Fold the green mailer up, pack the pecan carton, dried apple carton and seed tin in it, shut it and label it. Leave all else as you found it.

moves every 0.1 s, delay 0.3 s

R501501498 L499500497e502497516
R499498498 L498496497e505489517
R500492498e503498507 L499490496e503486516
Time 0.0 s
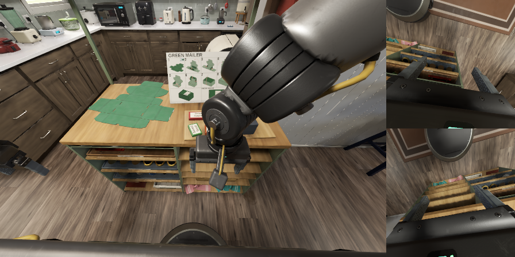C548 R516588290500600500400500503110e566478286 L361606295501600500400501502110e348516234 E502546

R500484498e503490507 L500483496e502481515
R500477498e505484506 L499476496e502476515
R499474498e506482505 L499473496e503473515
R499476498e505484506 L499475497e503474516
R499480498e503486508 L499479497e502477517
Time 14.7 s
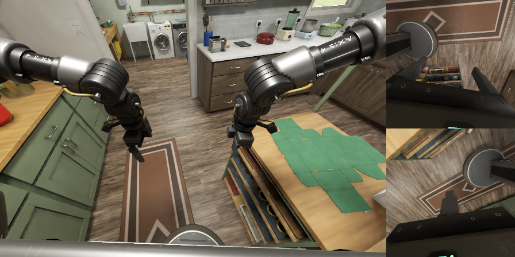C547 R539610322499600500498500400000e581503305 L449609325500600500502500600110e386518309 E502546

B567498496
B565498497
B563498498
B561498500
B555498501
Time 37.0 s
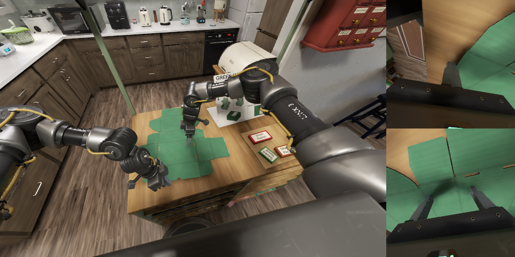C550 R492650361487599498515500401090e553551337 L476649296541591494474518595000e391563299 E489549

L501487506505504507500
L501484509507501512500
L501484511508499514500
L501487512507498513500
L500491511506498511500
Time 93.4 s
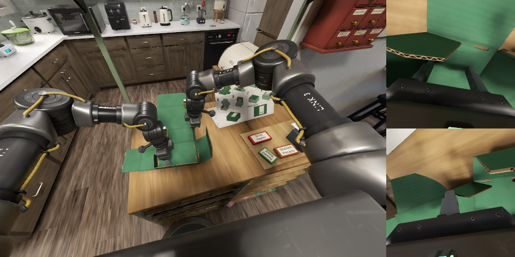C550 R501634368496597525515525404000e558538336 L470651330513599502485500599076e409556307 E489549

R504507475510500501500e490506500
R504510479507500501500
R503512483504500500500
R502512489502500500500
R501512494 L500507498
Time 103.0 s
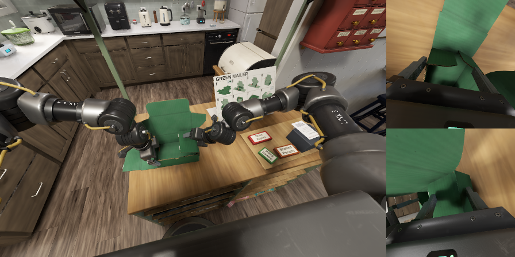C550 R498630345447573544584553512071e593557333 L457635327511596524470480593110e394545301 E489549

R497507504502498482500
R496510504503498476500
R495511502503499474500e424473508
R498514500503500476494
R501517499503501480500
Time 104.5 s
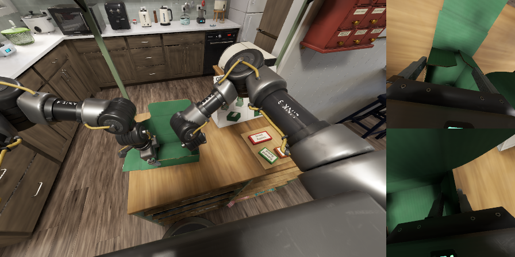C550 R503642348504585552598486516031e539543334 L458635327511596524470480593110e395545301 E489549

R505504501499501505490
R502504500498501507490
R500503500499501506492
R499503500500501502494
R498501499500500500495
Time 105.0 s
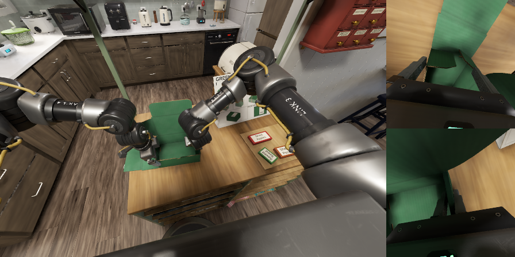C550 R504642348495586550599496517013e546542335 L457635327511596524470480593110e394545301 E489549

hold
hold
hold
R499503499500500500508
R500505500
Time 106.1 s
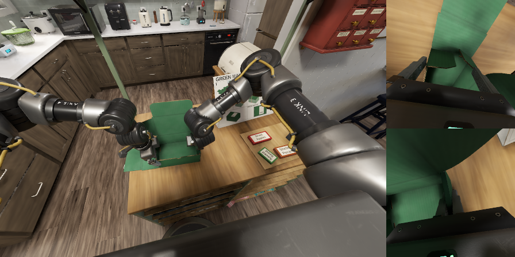C550 R505643349491586550599500517009e551544337 L457635328511596525470480593110e394545301 E489549

R499516500
R500517501
R500518501
R499518502505500501510
R499517502506500501506
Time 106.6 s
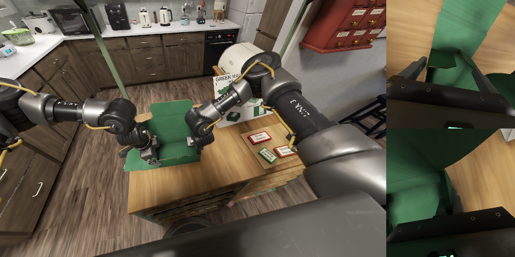C549 R505646349492588547599500517010e552546337 L457635328511596525470480593110e394546302 E489549

R500501501500500500500 L500502501500500500500
hold
hold
hold
R500501498
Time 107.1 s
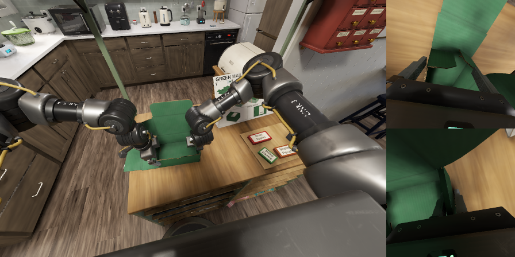C550 R505646347493591541599499517016e554545337 L457635327511596526471478593110e394545301 E489549

hold
L500502498
R500501498504500501500
R500500497508500502500
R501497497509500502500
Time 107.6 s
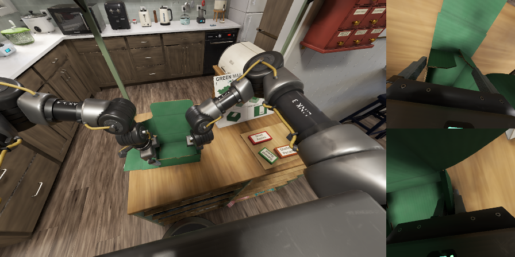C550 R505646348493590543599500517016e554545336 L458635327511596525470479593110e394545300 E489549

R501495497
R501495498503500501492
R500496498
hold
R499499497501500500500
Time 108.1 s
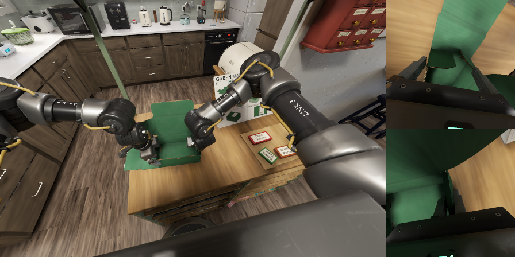C550 R505644348491586550599500517016e551545336 L458635328512596525470479593110e394545300 E489549

L501498497
R499500496501499501497 L501490495
L502480493
R501500497500500500500 L503470491
L493473489499508502460
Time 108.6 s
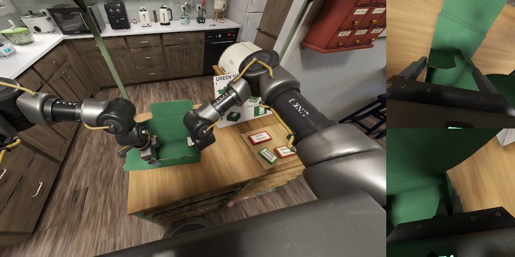C550 R505643348492585551599500516009e550544335 L457635327511596525470479593110e394545300 E489549

L473487490497522505460
L459501492495531507460
R498501497 L455507493494534508460e472501482
L460508495495535508460
L466509496495536508460
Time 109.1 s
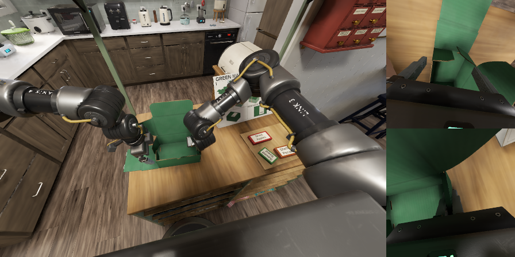C550 R505643348491585552599500517009e550544336 L452623324511597521485480597109e388536296 E489549

L471512497495536508460
L473515499495535508460
L473516500495535509464
L474516501496535509500e512503510
L476516501496536508500e514502511
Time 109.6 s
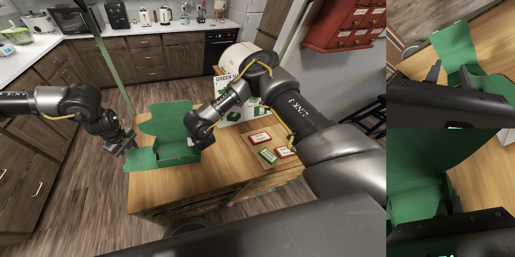C550 R505643348491585552599500517009e550544336 L432628322506600505549492587037e378536288 E489549

L476516501495536508500
L476517501495535508500
L476520502496534508500
L481524501497526506500
L490527499498514504500
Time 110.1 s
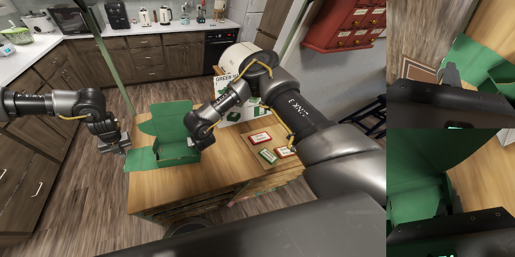C550 R505643348491585552599500517009e550545336 L418636323492600497592509539000e381536291 E489549

L497521499500505502500
L501510499
L501503498
hold
hold
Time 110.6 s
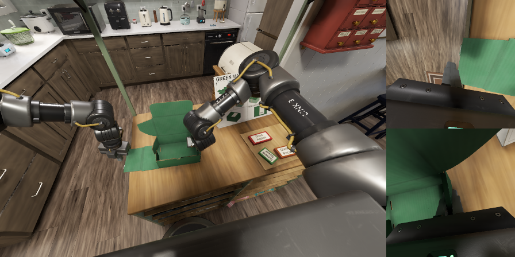C550 R505644348491585552599500517009e550545335 L410648324481598497598519501000e384543294 E489549

hold
hold
R501499495 L501499498
R501499494 L501499497
R501499495 L500499497
hold
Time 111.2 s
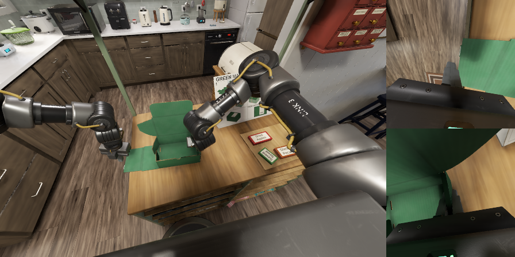C550 R505644348491585552599500517009e550545335 L410649324481598497598519501000e384543294 E489549

hold
hold
L515489499511496495500
L530477501522492491500e485490488
L538474505527491490500e492492493
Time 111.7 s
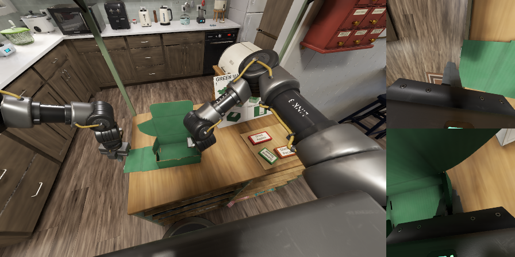C550 R505643347491585552599500517009e550544335 L410648324481598497598519501000e384543294 E489549

L543478512527492491500
L549487524527495494500
L552497531525498498500
L550501525518499500500
L544501513511500500500e545510524
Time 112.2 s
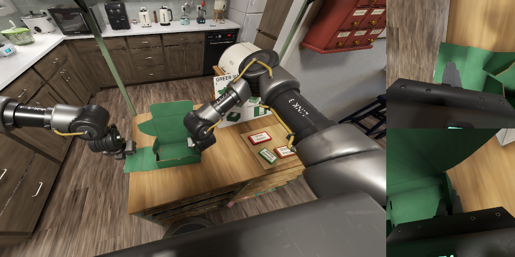C550 R505643347491585552599500517009e550544336 L427638329494593536598500518000e381539291 E489549

L536500501506500500500
L528500494
L524501493501500500500
L521501496502500501500
L520501501503500501500
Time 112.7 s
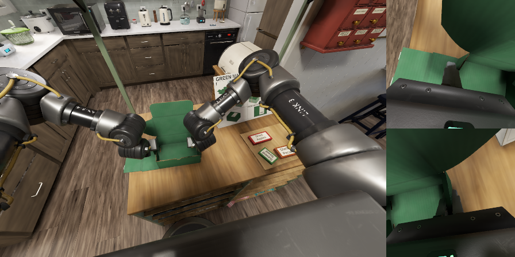C550 R505643347491585552599500517009e550544335 L450637338494582557598494518000e404543304 E489549

L520500504504500501500
L518500507506499501500
L514500509507499501500
L510500510505500501500
L507500509503500501500
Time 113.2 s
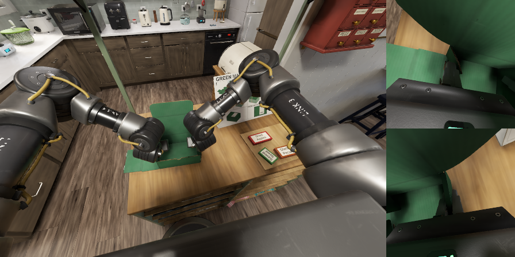C550 R505643347491585552599500517009e550544335 L460637339493579561598495518000e419544309 E489549

L505500505
L502500499500500500500
L495498487496500499500
L488494477493500499500
L483491477493500499500
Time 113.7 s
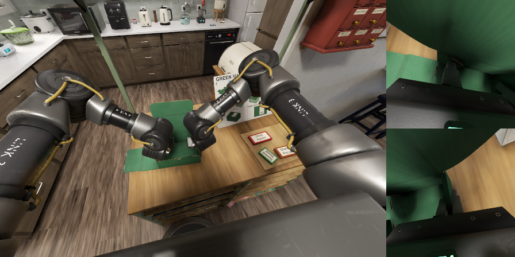C550 R505643347491585552599500516009e550544335 L464637345492575566598495518000e425546310 E489549

L478488481492500499500e461486490
L465485479490500501500e449481484
L453485475488501503500e441482478
L445496475484500501500
L442509478480500499500
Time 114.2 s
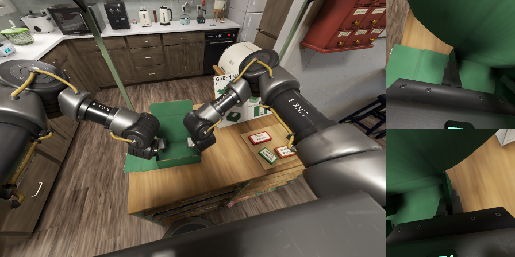C550 R505643347491585552599500517009e550544335 L455633337493582556598495518000e415540307 E489549

L439517480477501499500
L442520482475503500500
L451521486475506505500e486509491
L462523490476509510500
L477526495483508510500
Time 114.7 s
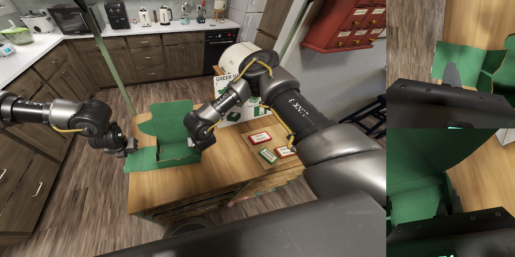C550 R506643347491585552599500517009e551544336 L425635326493596526599502517000e383536292 E489549

L489527497491505506500
L496519497
hold
hold
hold
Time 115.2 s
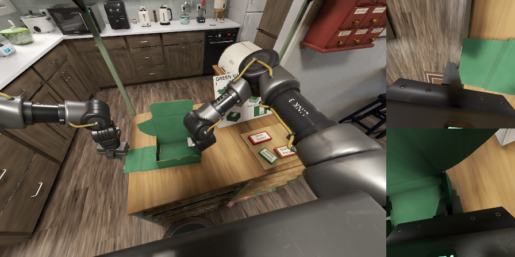C550 R505643347491585551599500517009e550544335 L410648323483599497599517502000e381542292 E489549

L501500499
hold
L501504499
L505510499499500501500
L507511499
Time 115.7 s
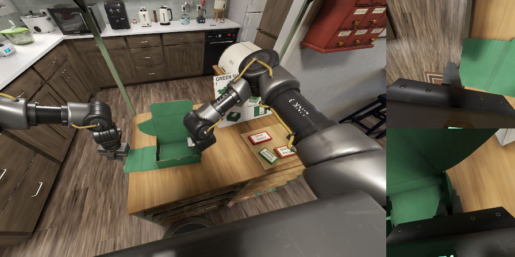C550 R505643347491585552599500517009e550544335 L410648323483599497599517502000e382543292 E489549

L508506500
L506501500
L505500499
L503500498505501500500
L503499499512502500500
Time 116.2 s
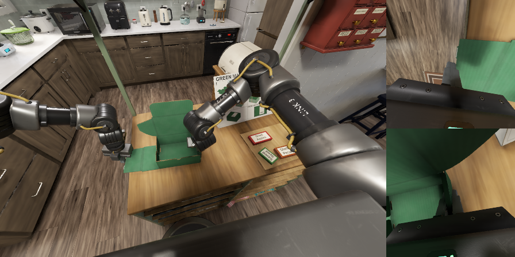C550 R505643347491585551599500517009e550544335 L413652323482598496598518502000e385546295 E489549

L502497499517503500500
L502497499519504500500
L502497499519504500500
L502498499519503500500
L503498499516499500500e492515495
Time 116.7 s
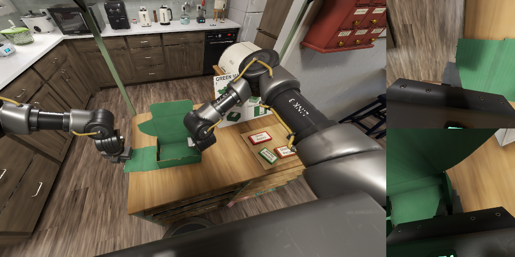C550 R506643347492585552599499517009e550544335 L413651324482597514598518502000e382546293 E489549

L504499498509491500500
L503500497505486500500
L503500497503484501500
L503497497502487498500
L504491498501493491500
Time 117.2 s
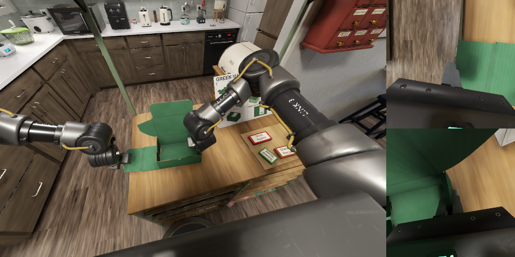C550 R506643347492585552599499517009e550544336 L414650324479591537598518512000e378550290 E489549

L505489498500499480500
L507489499501502468500
L510488501503504459500
L517484504504506453500
L524481505506507452500
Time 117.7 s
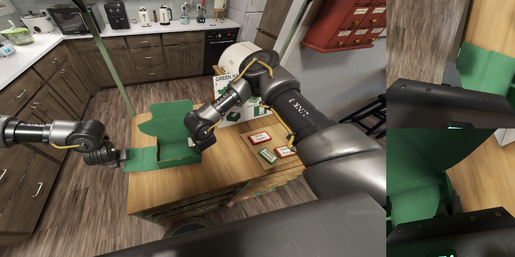C550 R506643347491585551599500517009e550544335 L414647323491593535597499526000e373549286 E489549

L530486504506507458500
L528496501504506469500
L520507499501505485500e508516514
L515516498498504498500
L514521500496503505500
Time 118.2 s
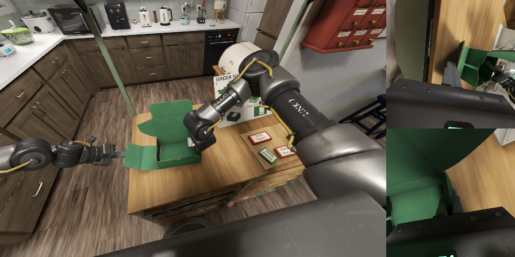C550 R506643347492585552599500517009e550544336 L425639326561569539570430514000e349561250 E489549

L513523500496502506500
L510516500498501504500
L506510499
L503505498
L502501498
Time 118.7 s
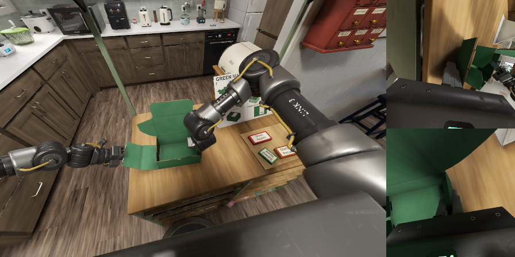C550 R505643347491585551599500517009e550544335 L431647326565569533569429513000e353566256 E489549

L502495498501500499500
L503490499501500498500
L504486499501499497500
L505486499502498497500
L503491499
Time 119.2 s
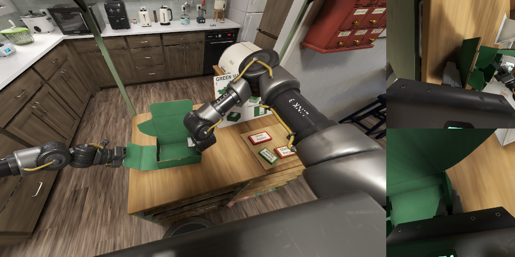C550 R505643347491585552599500517009e550544335 L433647326565568533569429512000e354567257 E489549

L501497499
hold
hold
L508491498502499498500
L516482499504497496516
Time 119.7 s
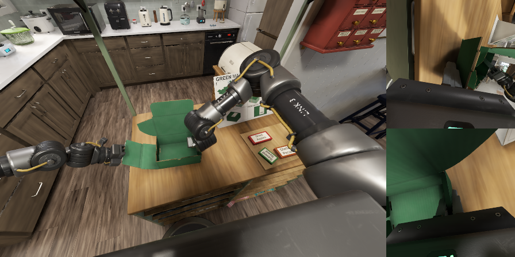C550 R505643347490585551599501517009e551544336 L434642327567566535566426512000e352566256 E489549

L521481503505495497500
L522485508505493499536
L523489512506493502500e513503524
L523492513506493506528e516500530
L523492513505493507500e518500532
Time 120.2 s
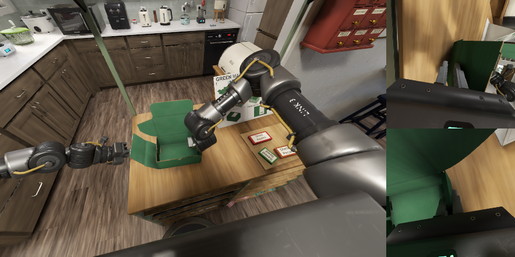C550 R506643347491585551599500517009e551544336 L439637328567562541563424512016e352566255 E489549

L522493512505493506513e520503531
L519496510505494505500e518504527
L517498509505495504500e518504525
L518498507503497505500
L521498504500499509506
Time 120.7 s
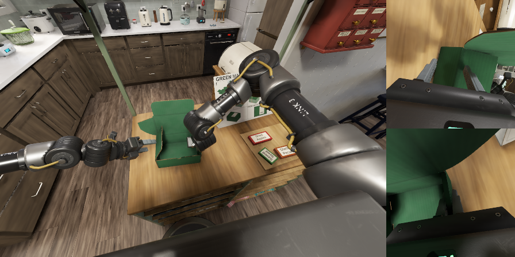C550 R506643347491585551599500516009e550544335 L451631335555563556569428513065e358567266 E489549

L520500502497500514500
L517502501496500518500
L509502501498500513500
L503501500499500506500
hold
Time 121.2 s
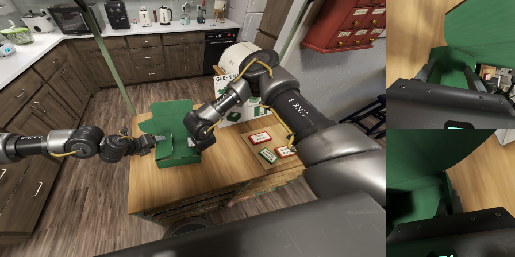C550 R506643347492585551599500516009e550544335 L460630338542570558579440515070e369563280 E489549

hold
L503506499498501512500
L506509501496501523500
L507510502495501526500e568467541
L505511500495500525495e567477532
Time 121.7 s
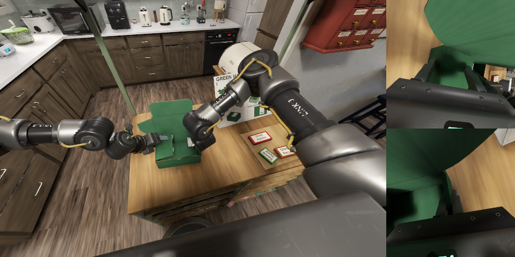C550 R506643347492585552599499516009e550544336 L462631339535574557584448516071e377557289 E489549

L500514497496499522500e560490524
L497517496497499519485e547501515
L495517497498500514500
L496518496498500510486
L492516496498499511500
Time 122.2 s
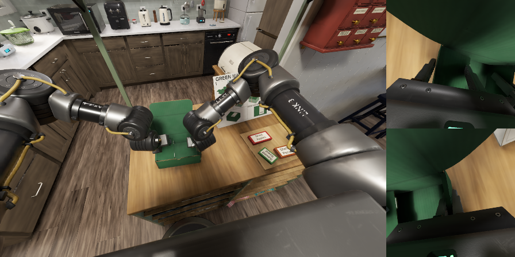C550 R505643347492585552599499516009e549544335 L462636340502586551598489517063e407544306 E489549

L491512495497500512484
L489505495497500513500e520499503
L490501495498500511490e521490502
L489501496499499509490
L489503496499499507490
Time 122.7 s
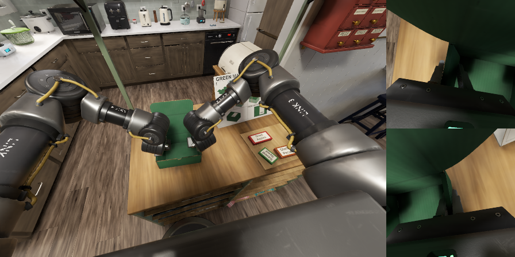C550 R506643347492585551599500516009e550544335 L458643339483586547598510516031e422546309 E489549

L492503497499499501490
L495503498500499496490
L499503498501499492490
L502503498501499491492
L502503498501500494493
